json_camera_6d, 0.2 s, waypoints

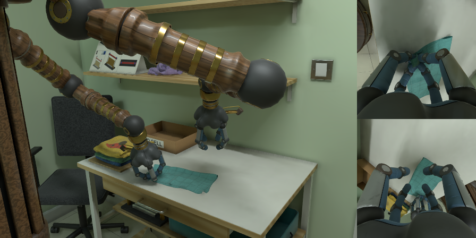R 135 93 1244, 8 81 59, -73 45 -52, 54, tips 0 -37 179, 37 0 179, 0 37 179, -37 0 179. L -111 249 1332, 21 79 57, -32 -50 81, 8, tips 0 18 174, 11 3 171, -3 -10 171, -11 1 172. Base. Camera 617, -4 -96 -28
{"right": {"position": [0.135, 0.093, 1.244], "rotation": [0.683, 0.382, -0.622, -0.726, 0.452, -0.518], "gripper": 0.054, "thumb": [0.000, -0.037, 0.179], "index": [0.037, 0.000, 0.179], "middle": [0.000, 0.037, 0.179], "ring": [-0.037, 0.000, 0.179]}, "left": {"position": [-0.111, 0.249, 1.332], "rotation": [-0.925, 0.352, -0.145, -0.316, -0.497, 0.808], "gripper": 0.008, "thumb": [0.000, 0.018, 0.174], "index": [0.011, 0.003, 0.171], "middle": [-0.003, -0.010, 0.171], "ring": [-0.011, 0.001, 0.172]}, "base": [0.000, 0.000, 0.000]}

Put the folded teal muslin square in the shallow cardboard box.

{"right": {"position": [0.135, 0.092, 1.244], "rotation": [0.683, 0.382, -0.622, -0.726, 0.452, -0.518], "gripper": 0.054, "thumb": [0.000, -0.037, 0.179], "index": [0.038, 0.000, 0.179], "middle": [0.000, 0.037, 0.179], "ring": [-0.038, 0.000, 0.179]}, "left": {"position": [-0.111, 0.246, 1.331], "rotation": [-0.925, 0.350, -0.146, -0.315, -0.497, 0.809], "gripper": 0.000, "thumb": [0.000, 0.005, 0.166], "index": [-0.006, 0.000, 0.160], "middle": [0.000, 0.007, 0.160], "ring": [0.007, 0.000, 0.159]}, "base": [0.000, 0.000, 0.000]}
